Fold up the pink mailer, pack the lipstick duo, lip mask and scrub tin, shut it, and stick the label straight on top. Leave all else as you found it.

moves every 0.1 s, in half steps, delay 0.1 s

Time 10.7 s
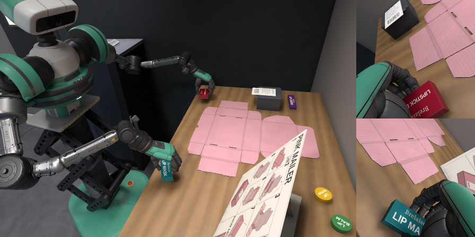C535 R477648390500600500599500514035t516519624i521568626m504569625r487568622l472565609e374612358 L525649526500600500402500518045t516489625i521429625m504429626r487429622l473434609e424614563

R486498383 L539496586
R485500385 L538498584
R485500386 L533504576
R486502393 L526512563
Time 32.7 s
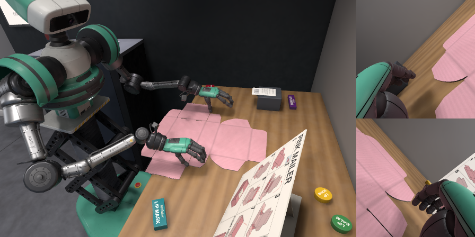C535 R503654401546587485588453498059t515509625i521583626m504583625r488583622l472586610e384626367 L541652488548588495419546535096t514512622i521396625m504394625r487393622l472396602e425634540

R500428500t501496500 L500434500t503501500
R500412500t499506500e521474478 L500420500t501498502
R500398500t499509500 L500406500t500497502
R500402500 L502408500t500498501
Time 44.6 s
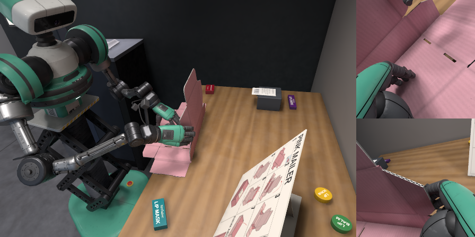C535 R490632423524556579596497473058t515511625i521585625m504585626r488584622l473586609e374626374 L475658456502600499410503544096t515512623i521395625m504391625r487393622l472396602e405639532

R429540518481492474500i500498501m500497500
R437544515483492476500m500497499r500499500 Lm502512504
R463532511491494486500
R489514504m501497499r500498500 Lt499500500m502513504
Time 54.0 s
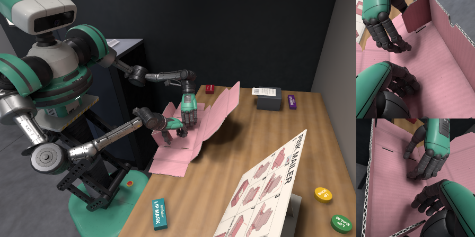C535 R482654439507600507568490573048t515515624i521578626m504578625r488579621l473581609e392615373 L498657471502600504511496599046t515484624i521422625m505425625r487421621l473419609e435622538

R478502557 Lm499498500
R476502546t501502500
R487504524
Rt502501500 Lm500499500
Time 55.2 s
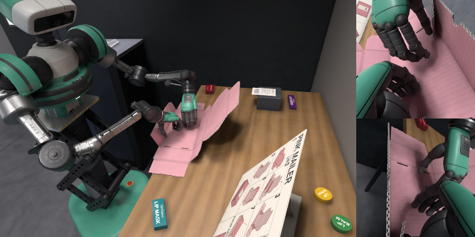C535 R478654450505600506567492574046t515517624i521578626m504578625r488579621l473581609e394616378 L498657471502600504511496599047t515484624i521422625m504422625r487421621l473419609e435622538

Rt501498501 Li503484501
R505500495t501497501i500502499m500502500r500502500l500502500
R516480473t501490500i500507499m500507500r500507500l500507500
R526452444500502500500t501488500i500508500m500508500r500508500l500507500
R519428430505504497500t500489499e495468456
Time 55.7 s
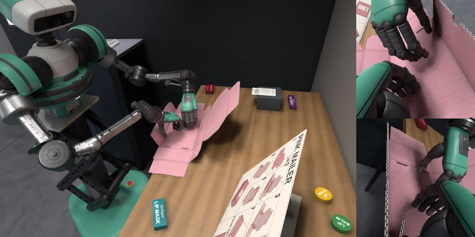C535 R478653448505600505567492574053t516513625i521580625m504581625r488581621l473584609e394616377 L498656471502600503511496599047t515484624i521422626m504422625r487421621l473419609e435622538

R500422433507508497500t499498500l500502500e480470449 Li502485500
R490440429511516504500t499502500
R488468422518526514500t499503500
R488496414522536521500
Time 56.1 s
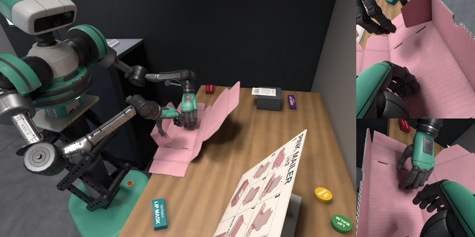C535 R479639436508599508569489571067t516504624i521586626m504586625r488587621l472589609e391610367 L498656471502600504511496599047t515484624i521422625m504422625r487421621l473419609e435622538

R489508408523540525500
R489514406525542528500 Li502485501
R493516409523542527500
R511528420516540522500
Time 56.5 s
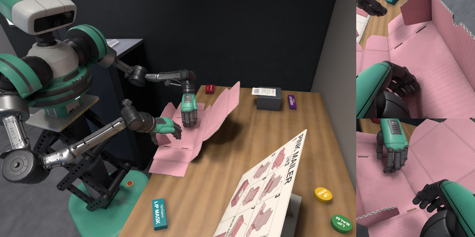C535 R475637419497597523586490550064t515507624i521586626m504586625r488587621l473589609e380610360 L498657471502600504511496599047t515484624i521422625m504422625r487421621l473419609e435622538

R537542432505536517500
R561558445495534513500
R577562455488532510500 Li503485501
R590550470485528505500 Lm500499501
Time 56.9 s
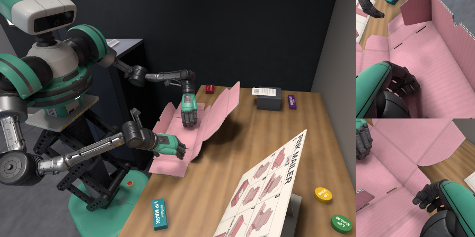C535 R480645402492594533598501520064t515507624i521586626m504586625r488587621l473589609e380610360 L498657471502600504511496599047t515484624i521422625m504422625r487421621l473419609e435622538

R599532484485522503500
R591514513487516501500
R572506538489510502500 Li503486501
R527502545 Lm500499501
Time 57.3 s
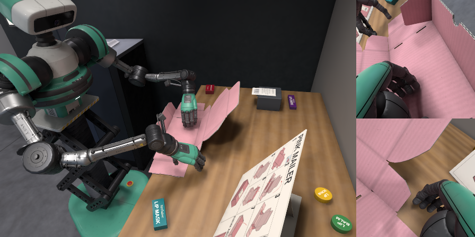C535 R496652398493596527600506505064t515507624i521586626m504586625r488587621l473589609e394609370 L498657471502600504511496599047t515484624i521422625m504423625r487421621l473419609e435622538

R484502538498500500500e488506491
R452506523507490497500
R442506512515478495500
R442508512522466492500
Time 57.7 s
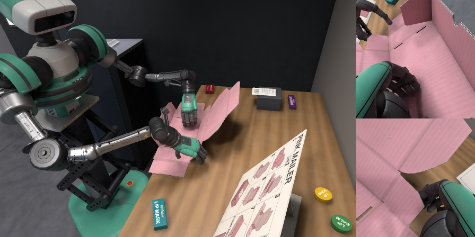C535 R497652406493596526600506504065t515507624i521587626m504586625r488587621l473589609e394610370 L498657471502600503511496599047t515484624i521422625m504423625r487421621l473419609e435622538

R447510519520458492500 Li502486501
R463510529512450490500i501499500
R480508537504446491500 Lm500498500
R495504542498446491500
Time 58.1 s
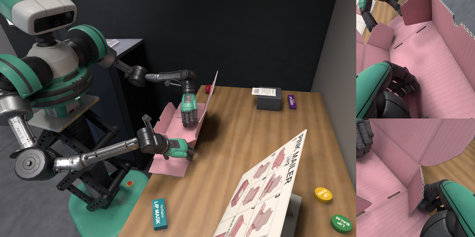C535 R485653410491593534595498532065t515507624i520587626m504586625r488587621l473589609e386613366 L498657471502600504511496599046t515484624i521423625m504423625r487421621l473419609e435622538

R501502543492448490500
R504502550487450485500 Lm500498501
R502502558484452480500
R501502562482460478500
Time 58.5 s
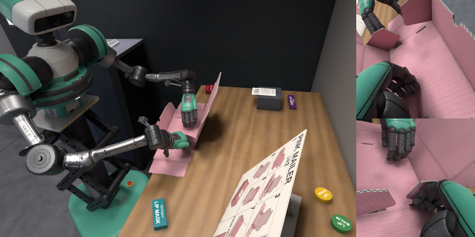C535 R484654418487595527579493561064t515507624i521586626m504586625r488587621l473589609e392612371 L498657471502600504511496599047t515484624i521423625m504422625r487421621l473419609e435622538

R505500562484468478500m500501500
R521500556489478483500i500501500
R536502544494488491500
R532504525497496495500
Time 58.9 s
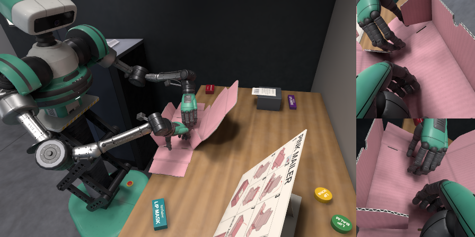C535 R485653431498599513557491581064t515507624i521586626m504586625r488587621l473589609e397612376 L498656471502600504511496599047t515484624i521423625m504422625r487421621l473419609e435622538

hold
R506504499
Rl499501499 Lm499499501
R503504495
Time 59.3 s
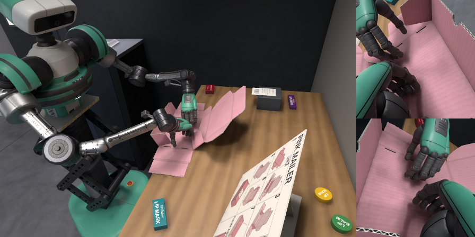C535 R489653435500599511556491583065t515507624i521587626m504586625r488587621l473589609e400612379 L498657471502600504511496599047t515484624i521422625m504422625r487421621l473419609e435622538

R483504474504506509500l499502499
R464504447511512517500
R474504429516526522500l500502500e462500459
R499504428517540524500e474496468
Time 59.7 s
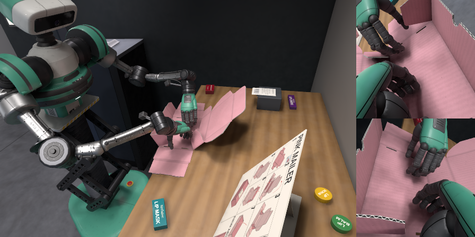C535 R486654432497599513558491581065t515507624i521587626m504586625r488587621l472590608e396613375 L498657471502600503511496599047t515484624i521422625m504422625r487421621l473419609e435622538

R502498433517548524500l501498501
R486494440516550520500
R468490446515540505500
R455490454513524486500l500499500
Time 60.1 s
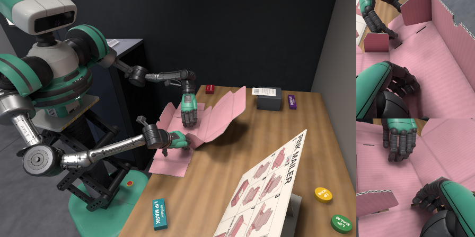C535 R482653417487595529582493557065t515507624i521587626m504586625r488587621l473590609e388613368 L498657471502600503511496599047t515484624i521423625m504422625r487421621l473419609e435622538

R445490460511506468500
R443492461508494453500 Li503485501
R442494463505486446500
R444496464506484444500 Lm500499500
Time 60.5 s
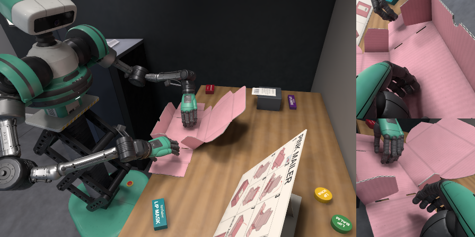C535 R472650408509592537583472548065t515507624i521587626m504587625r488587621l473589609e367615359 L498656471502600504511496599047t515484624i521423625m504422625r487421621l473419609e435622538

R449502463505486446500
R452512465504488450500
R470536477503492464500
R491560492502496480500
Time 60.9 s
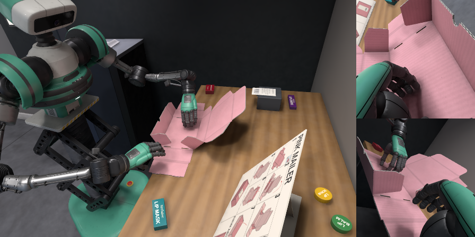C535 R461649401539582542562443554065t515507624i521587626m504587625r488587621l473589609e347618360 L498656471502600504511496599047t515484624i521422625m504422625r487421621l473419609e435622538

R518556512502498492500
R533532525
R530512523
hold
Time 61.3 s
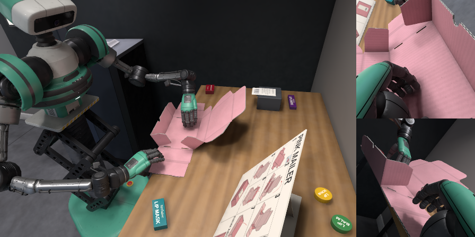C535 R462658403546577544555436554065t515507624i521587626m504587625r488587621l473589609e347625367 L498656471502600504511496599047t515484624i521422625m504422625r487421621l473419609e435622538

hold
hold
R512470501497510505500t500495500i500505500m500506500r500506500l500503499
R522436505494522509500t500489500i500511500m500511500r500511500l500508497e496456452
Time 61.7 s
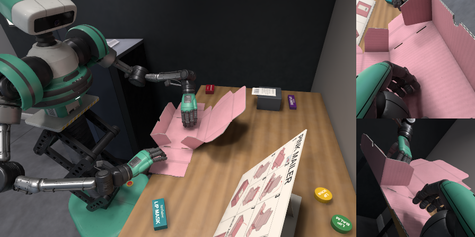C535 R463658404546577544556437554065t515507624i521587626m504587625r488587621l473589609e348626368 L498656471502600504511496599047t515484624i521422625m504422625r487421621l473419609e435622538

R527416510496530511500t500486500i500511500m500513500r500511500l500510496e503438437 Lm501500501
R528422514500530510500t499489499i500508500r500509500e510446451
R529432518502532511500t499494499i500504500l499504498e514478481
R530442521504534511500t498499499l499502499e516516513
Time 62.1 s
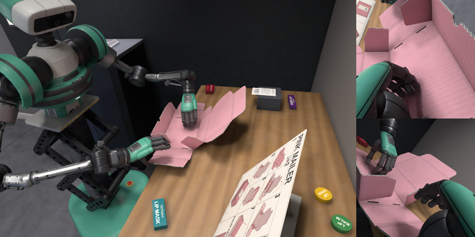C535 R467644405547582533569443545095t517490624i521599626m504600625r488599622l473599605e349616358 L498656471502600504511496599047t515484624i521422625m504422625r487421621l473419609e435622538

R532446521506536509500t497502500e520550543 Li502485501
R535446526506542509500t497506502 Lm500501500
R540448531508550512500t496509503
R542452535510554512500t496511504
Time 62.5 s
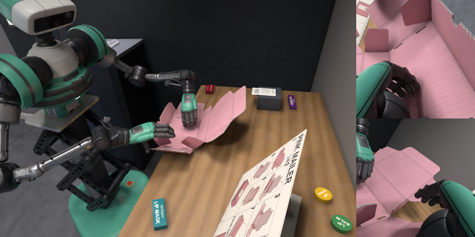C535 R472632410548584524581447524096t517483621i521601626m504601625r488602622l472601604e353623365 L498656471502600504511496599047t515484624i521422626m504422626r487421621l473419609e435622538

R539460539512552511500t497513503 Li503485500
R532472543512550511500t497514504
R524486544511548508500t499515504e552524591 Li504488500
R511512535509536506500t500515504e522514560
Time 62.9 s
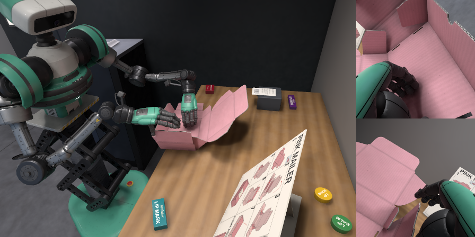C535 R478623417549586515587452492096t513485621i521601626m504601625r488602622l472601604e365636387 L498656471502600503511496599048t515484624i520419626m504423626r487421621l473419609e435622538

R501538523504520503500t502516503 Li505491501m500499500
R491562512500506500500t503516503
R484570509497496495500t504514503 Li505492501
R474568507496490491500t502499500 Li505493501m499500500
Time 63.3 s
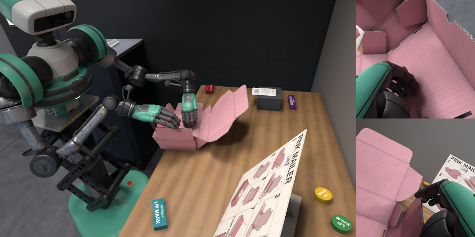C535 R478627423549587509585455472088t513498625i521601626m504601625r488602622l472601604e365638396 L498656471502600503511497599049t515484624i520419625m504422625r487421621l473419609e435622538

R464558507495488487500t501491499 Li505493501
R453548509495490485500t500491499 Li505494501
R446542513495496487500t500494499
R445538517496502489500 Li505495501
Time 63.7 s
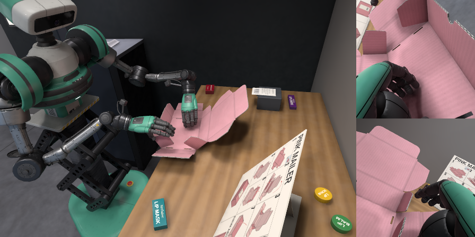C535 R471639425556582509582447479092t515494625i521601626m504601625r488602622l472601604e349639393 L498656471502600503511497599048t515484624i520419626m503422625r487421621l473419609e435622538

R451532520498510489500 Li505495501
R469522522499526494500e448504583 Li505496501
R487512522498538498500e485508589 Lm501499500
R501506525498548500500e518510581 Li505496501
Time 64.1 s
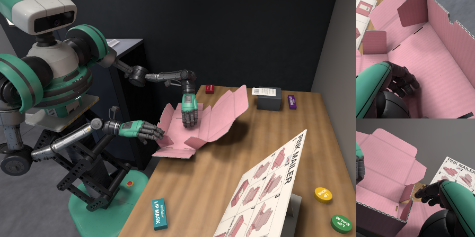C535 R461645428563578503576440474094t515492624i521601626m504601625r488602622l472601604e334639404 L498656471502600503510497599048t515484624i521420625m503423625r487421621l473419609e435622538

R508500522500548500500e538510563 Li505497501
R518486514500538500500e553510538
R530478504502524502500e565510514 Li505498501
R544476495503510507500e571508492
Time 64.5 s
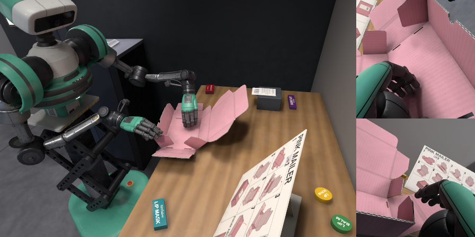C535 R461644432561577484564440452094t515492624i521601626m504601625r488602622l472601604e339641417 L498657471502600503510497599048t515484624i521420625m504422625r487421621l473419609e435622538

R551478488506500509500e572506478 Li504499502
R550486488506494509500e564502466 Li503499502
R540492492502490509500e554498456
R530496502496478507500e547492432 Li503499501
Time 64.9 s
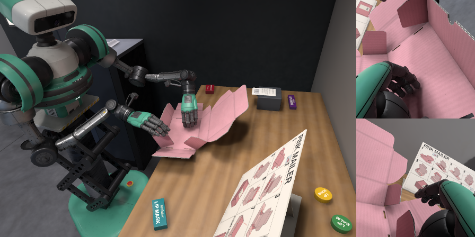C535 R470640430557581485565444449094t515492624i521601626m504601625r488602622l472601604e353642413 L498656471502600503511497599048t515484624i522421626m504422625r487421621l473419609e435622538

R524500513492468509500e542486417
R520504521487462516500t501502501e540484429 Li502499501
R520506523485462521500e540486455
R522512521498472528500e546486475 Li502499501
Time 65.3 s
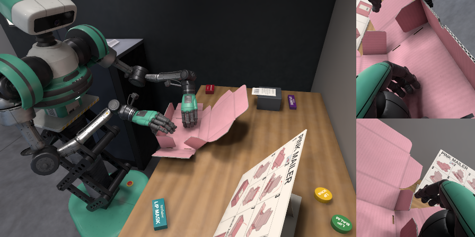C535 R474639433553584491578447466095t514491624i521601626m504601625r488602622l472601604e363640399 L498656470502600503511497599048t515484624i522421625m504422625r487421621l473419609e435622537

R524518513513486533500t501503501e554484485 Lm499501500
R522520501520496539500e563478483
R518520494520500541500t501502500e558478488 Li502500501
R511512494513500527500
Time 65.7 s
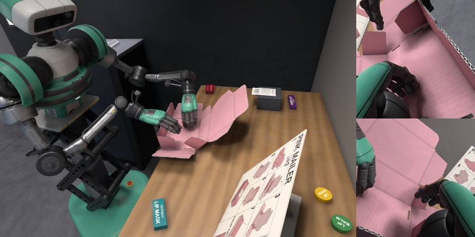C535 R477643436534594501591468475093t515493625i521601626m504601625r488602622l472601604e373636395 L498657470502600503511497599047t515484624i521421625m504422625r487421621l473419609e435622537

hold
R502504500500500502500
Li502500502
R504502501 Lm501500500
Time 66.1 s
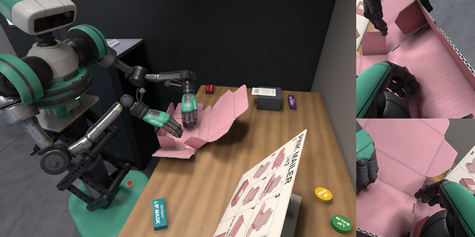C535 R478644435522597507594480473093t516493624i521601626m504601625r488602622l472601604e378634394 L498657470502600503511497599047t515484624i521422625m503423625r487421621l473419609e435622537

R504500501
R489486504 Li502500501
R470466506t499500500
R459450500500494498500t499499500
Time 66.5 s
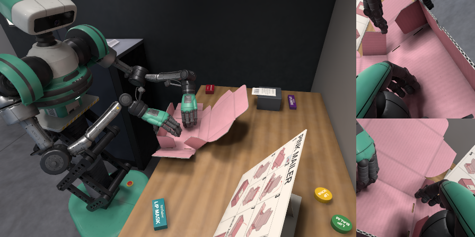C535 R476642436522597507594480473092t516494624i521601626m504601625r488602622l472601604e378635395 L498656470502600503511497599047t515484624i521422626m504423625r487421621l473419609e435622537

R460444487499484494500
R471458465499470485500
R481478445498456479500
R487490434499448475500 Li503501500
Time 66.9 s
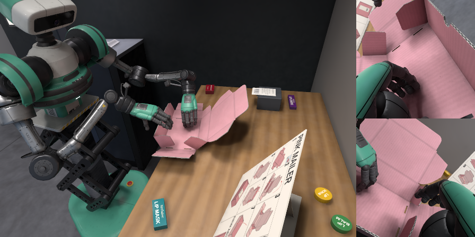C535 R468632432529595509595473488094t515492624i521601626m504601625r488602622l472601604e372634388 L498656470502600503511497599047t515484624i521422626m504423625r487421621l473419609e435622537

R489490434501446476500
R489490434501448476500e426422384
R489490434501448474500
R492492441501454476500 Lm499499500
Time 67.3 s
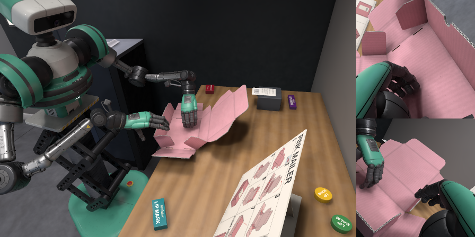C535 R465630419539589521587456523094t515492624i521601626m504601625r488602622l472601604e356624366 L498657470502600503511497599047t515484624i521422625m505423625r487421621l473419609e435622537

R494494450502464482500e473398425
R497496456501470486500e487416446 Lm499499501
R502506453501474486500e490450471 Li502501502
R512528445501478488500e492500500 Lm500499501
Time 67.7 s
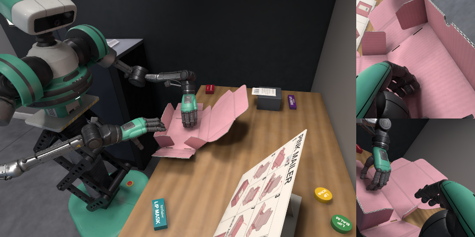C535 R463628411544584531573447542094t515492624i521601626m504601625r488602622l472601604e349604350 L498657470502600503511497599047t515484624i521422625m504423625r487421621l473419609e435622537

R520550443502482492500e500536520
R527562459e512550529
R533560480500496498500e523544527 Lm500499500
R539542510 Li503501501
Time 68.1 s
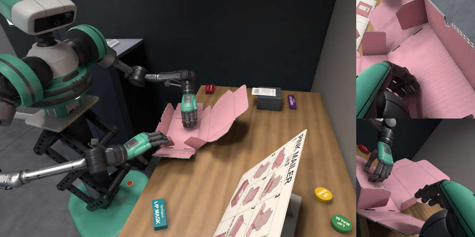C535 R467638400545581537564442550094t515492624i521601626m504601625r488602622l472601604e349608352 L498656470502600503511497599047t515484624i521422626m504423625r487421621l473419609e435622537

R541518527500506502500
R535490528501516506500e530478486 Lm500499500
R526470520500526508500
R521460517502528509500
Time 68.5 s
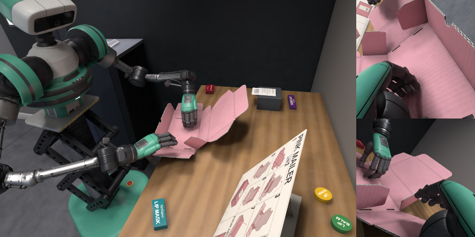C535 R474640404546582534568443546094t515492624i521601626m504601625r488602622l472601604e356611354 L498656470502600503511497599047t515484624i521422625m504422625r487421621l473419609e435622537

R522458523504530509500e514504503
R525458528506532509500e513550533
R527460526506538509500e518572553 Li502501501m501500500
R529458529506544511500e528578569
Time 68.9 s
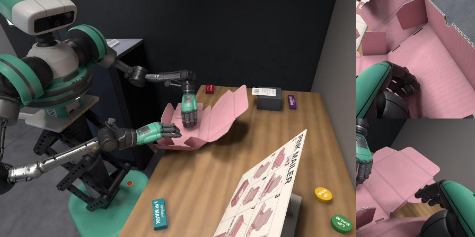C535 R478631408547584527580447528094t515492624i521601626m504601625r488602622l472601604e359610354 L498656470502600503511497599047t515484624i521422625m504422625r487421621l473419609e435622537

R529458537508550512500t501500500
R525464544510552512500
R521474547512552511500
R514496542511544508500 Lm499500500
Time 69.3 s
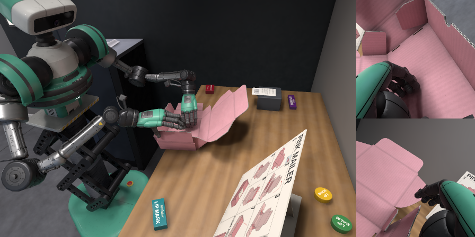C535 R482624414547586518588452501094t515492624i521601626m504601625r488602622l472601604e367625369 L498656470502600503511497599047t515484624i521422625m505422625r487421621l473419609e435622537

R509520533507534506500
R504548521503520505500t501501501
R499564512502508502500 Lm500501500
R499550506
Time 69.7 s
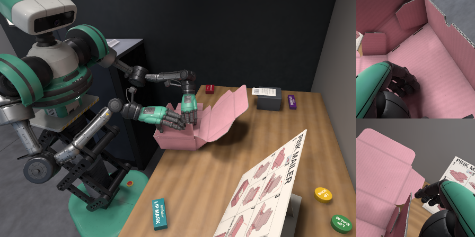C535 R483626421548587512587456477094t514492624i521601626m504601625r488602622l472601604e372632383 L498657470502600503511497599047t515484624i521422625m504422625r487421621l473419609e435622537

Rt502500500
R504506501
hold
R502506500t502499500
R485518501497494493500
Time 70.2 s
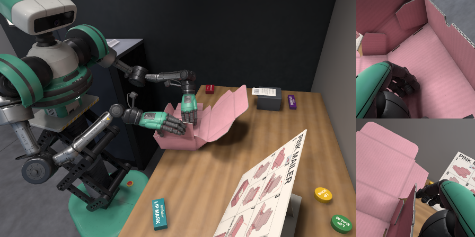C535 R483632421548587512587456476093t514493624i521601626m504601625r488602622l472601604e369634384 L498657470502600503511497599047t515484624i521422625m504423625r487421621l473419609e435622537

R467534503495488487500t503499500
R452544506495486485500
R447540507495490485500t500499500
R445536511497496485500t498500500
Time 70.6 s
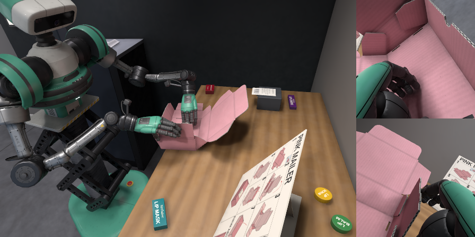C535 R478636421552584512585450482094t516492624i521601626m504601625r488602622l472601604e358634381 L498657470502600503511497599047t515484624i521422625m504423625r487421621l473419609e435622537

R444534515497502487500e418506520
R455528519498512491500i500499500e432514551
R471520522499524494500e449524585
R487510524498538498500e471530619
